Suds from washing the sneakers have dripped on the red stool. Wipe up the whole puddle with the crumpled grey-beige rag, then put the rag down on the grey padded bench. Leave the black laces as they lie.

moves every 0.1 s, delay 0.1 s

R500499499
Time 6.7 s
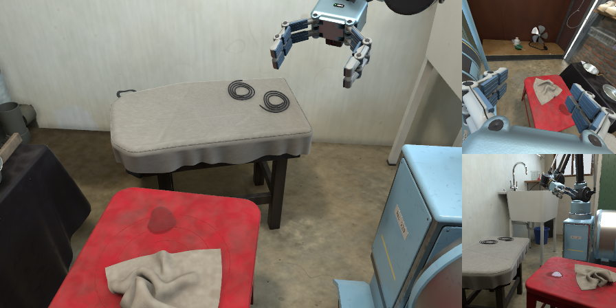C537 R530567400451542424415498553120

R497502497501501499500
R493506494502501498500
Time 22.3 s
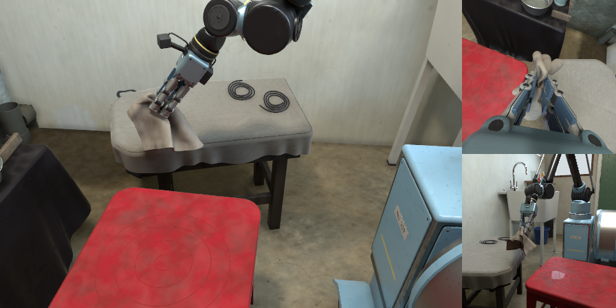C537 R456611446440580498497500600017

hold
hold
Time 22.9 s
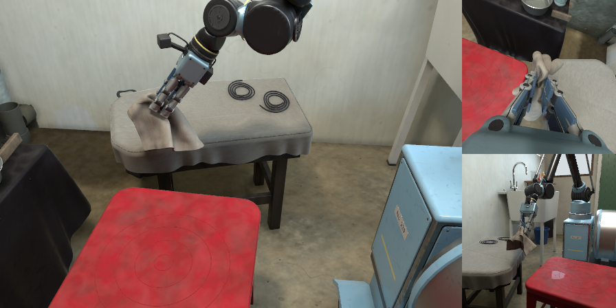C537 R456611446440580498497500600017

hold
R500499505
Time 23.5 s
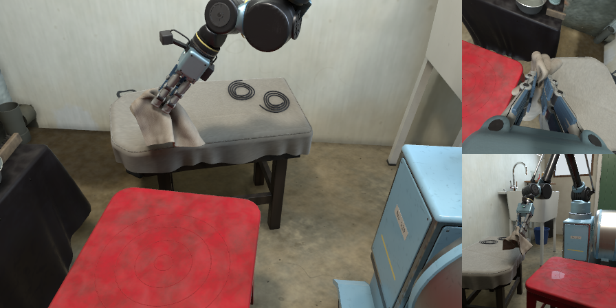C537 R457611454439579500500500600017

R502502549501507501500
R502502552501508501500
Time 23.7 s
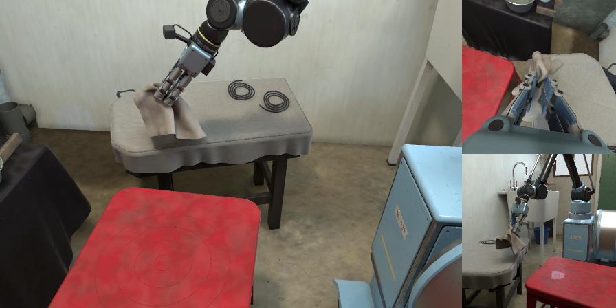C537 R457611464439579503505501600017

R502501552501508501500
R502502552501508501500
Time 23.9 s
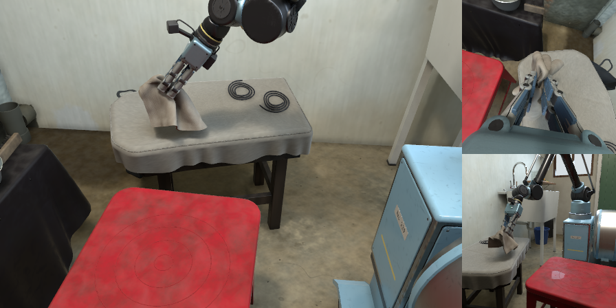C537 R457612475438578506510500599017

R503503550501508501500
R502508547501508501500
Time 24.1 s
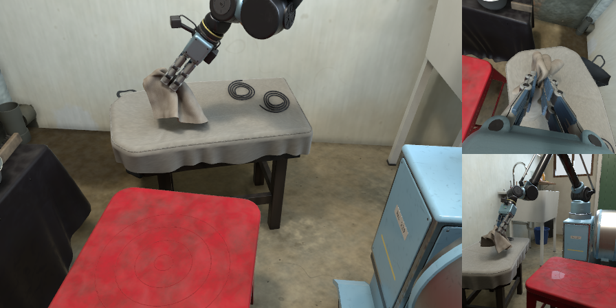C537 R458613486438578509515500599017

R502514542501507501500
R501522531500505500500
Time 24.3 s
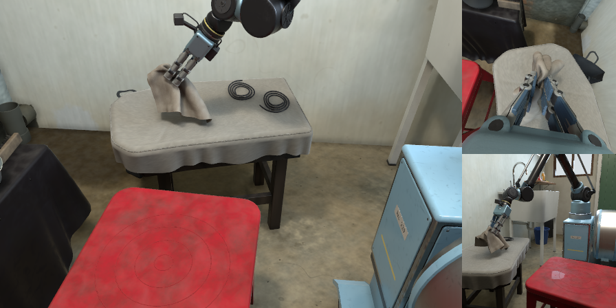C537 R458615496438578512520500598017

R501528519500503500500
R500534508
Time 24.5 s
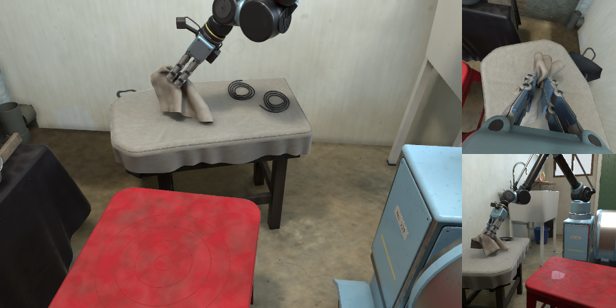C537 R458620502438578514522500597017

R500536502
R500532499
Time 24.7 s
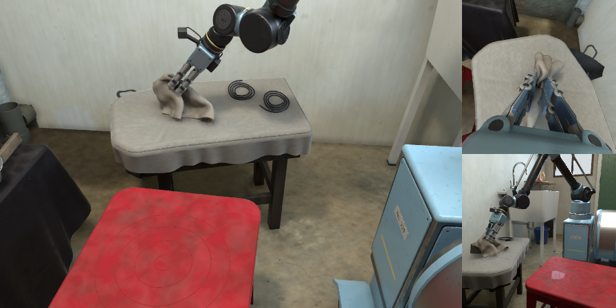C537 R458628504438577514523500597017

R500525499
R500518499
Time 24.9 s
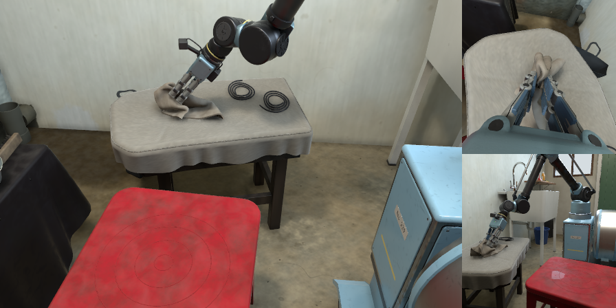C537 R458634503438577515523500597017

R500513499
R500506499
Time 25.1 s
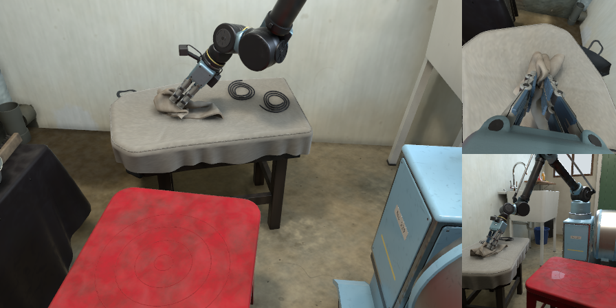C537 R458638504438577514523500597017

hold
hold
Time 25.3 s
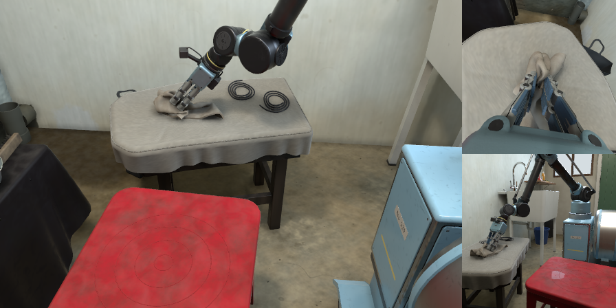C537 R458639503438577514523500597017

hold
hold
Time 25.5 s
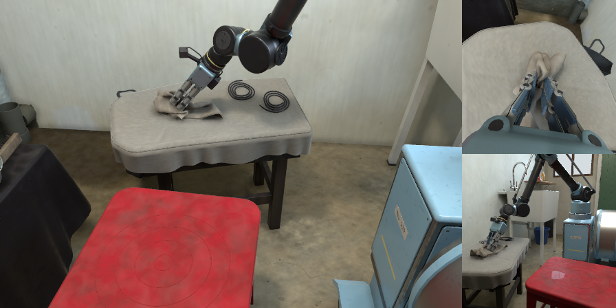C537 R458639503438577514523500597017

hold
hold
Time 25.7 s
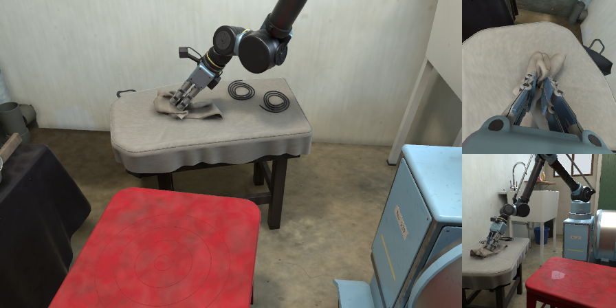C537 R458639503438577514523500597017

R500500499500500500540
R500500499500500500540
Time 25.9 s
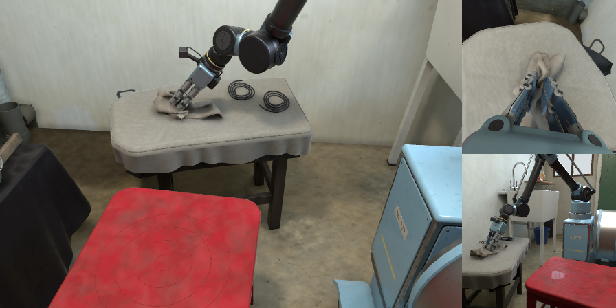C537 R458639503438577514523500597017

R500499500501500500540
R500499500501500500540
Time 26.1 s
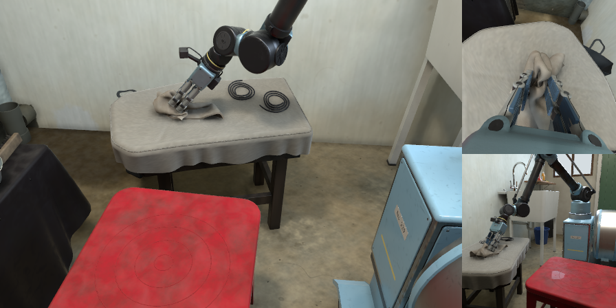C537 R458639503438577514523500597045

R500499499500500500529
hold
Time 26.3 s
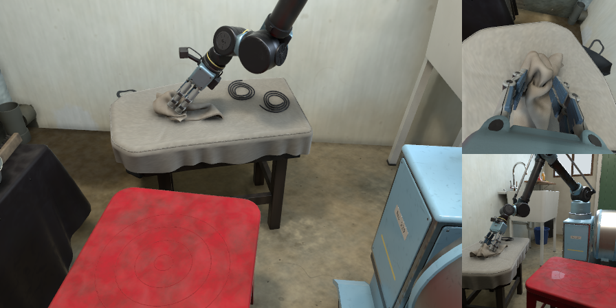C537 R458639504438577515522500597057

hold
hold
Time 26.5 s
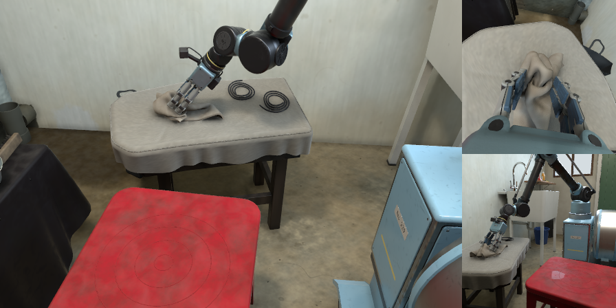C537 R458639503438577514522500597068

hold
hold
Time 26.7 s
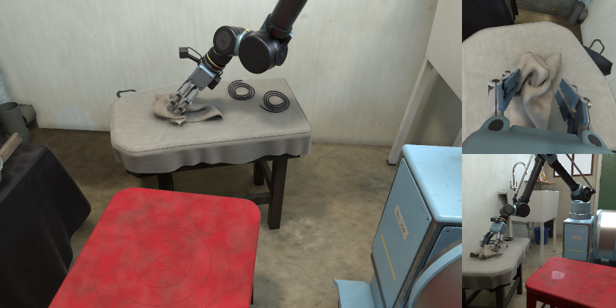C537 R458639503438577514522500597084

R501496499500500500503
R502490499
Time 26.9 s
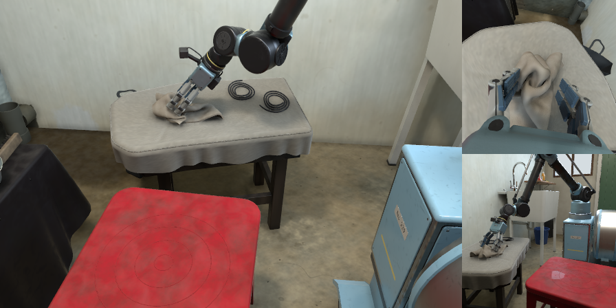C537 R458639503438577514522500597086

R506479498500500500510
R510466497
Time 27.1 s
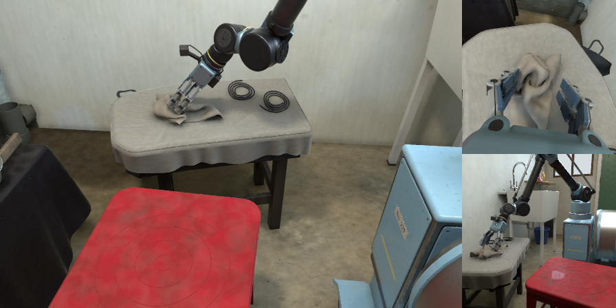C537 R459637503438577514522500597090

R513455496500500500512
R514450495
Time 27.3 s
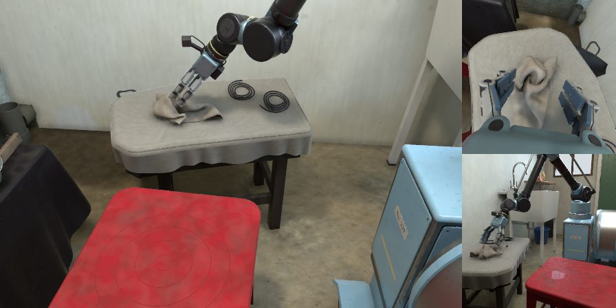C537 R462629503438578514522500597100

R514450495501500500512
R514452496
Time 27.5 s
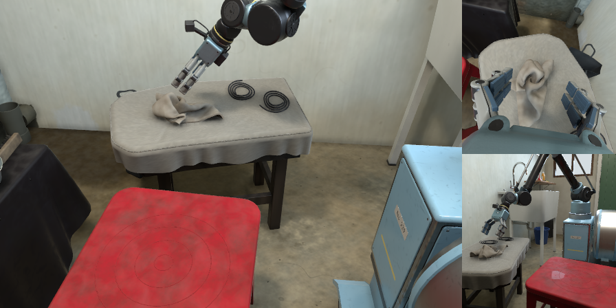C537 R465618502439578514522500597110

R511461497500500500505
R507473497
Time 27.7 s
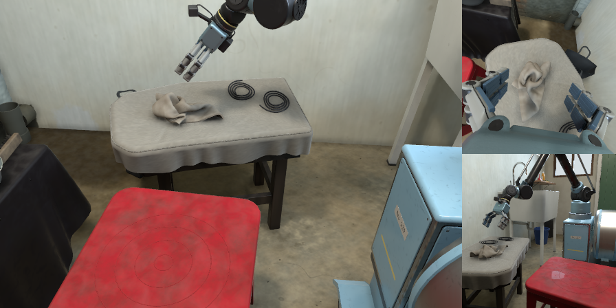C537 R468608501439578514522499597118

R503485498
hold
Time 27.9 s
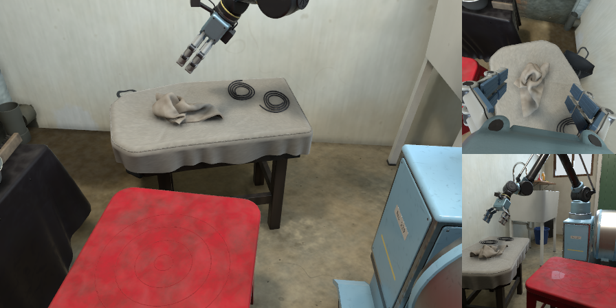C537 R469604501439578514522500597120

hold
hold
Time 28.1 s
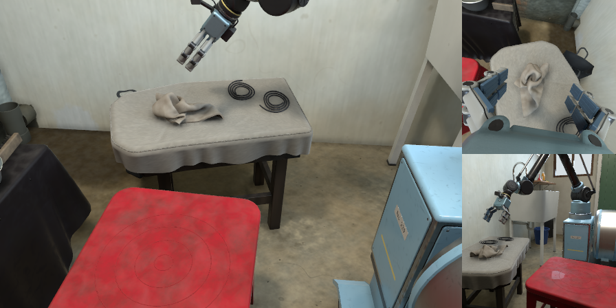C537 R469603501439578514522500597120

hold
hold
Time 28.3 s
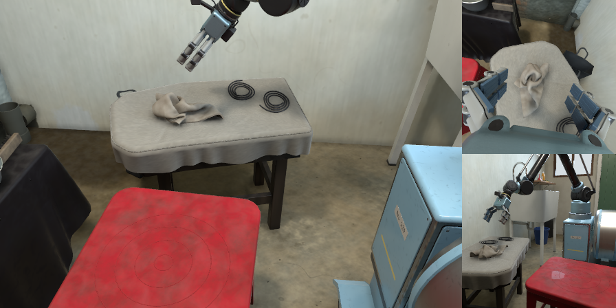C537 R469603501439578514522500597120

hold
hold
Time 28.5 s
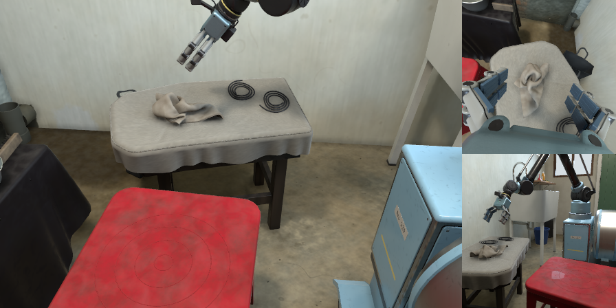C537 R469603501439578514522500597120

hold
hold
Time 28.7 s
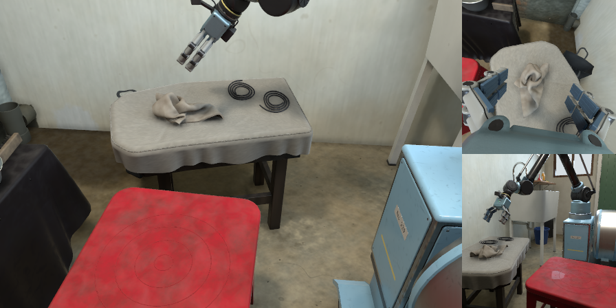C537 R469603501439578514522500597120

hold
hold
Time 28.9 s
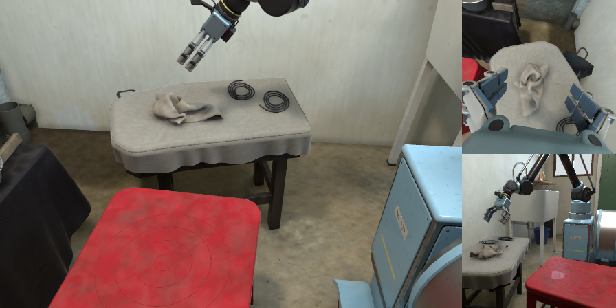C537 R469603501439578514522500597120

hold
hold
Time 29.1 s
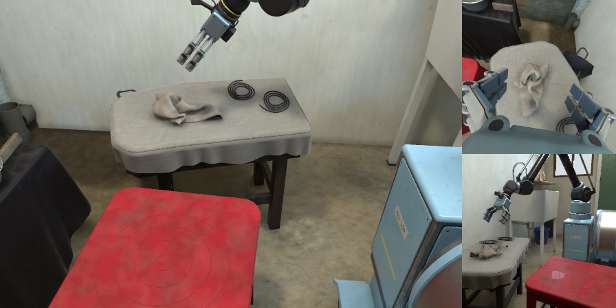C537 R469603501439578514522500597120

hold
hold
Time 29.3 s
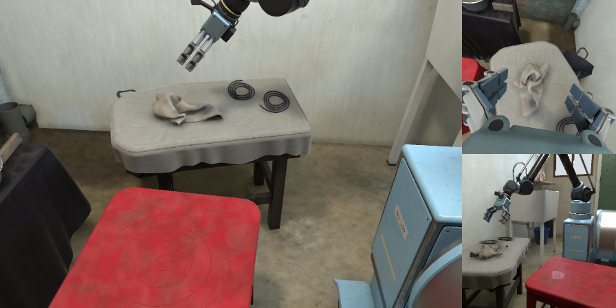C537 R469603501439578514522500597120

done
